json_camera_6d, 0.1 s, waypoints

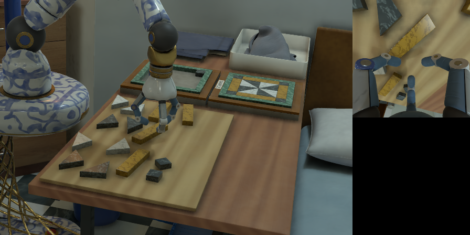R -52 25 1573, -8 90 42, 96 19 -22, 47, tips 0 -31 132, 27 16 133, -27 16 133. Base. Camera 723, 7 -91 -40
{"arm": {"position": [-0.052, 0.025, 1.573], "rotation": [0.279, -0.383, 0.881, 0.957, 0.186, -0.222], "gripper": 0.047, "thumb": [0.000, -0.031, 0.132], "index": [0.027, 0.016, 0.133], "middle": [-0.027, 0.016, 0.133]}, "base": [0.000, 0.000, 0.000]}

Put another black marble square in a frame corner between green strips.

{"arm": {"position": [-0.049, 0.075, 1.466], "rotation": [0.230, -0.383, 0.895, 0.969, 0.177, -0.173], "gripper": 0.046, "thumb": [0.000, -0.031, 0.132], "index": [0.027, 0.015, 0.133], "middle": [-0.027, 0.015, 0.132]}, "base": [0.000, 0.000, 0.000]}
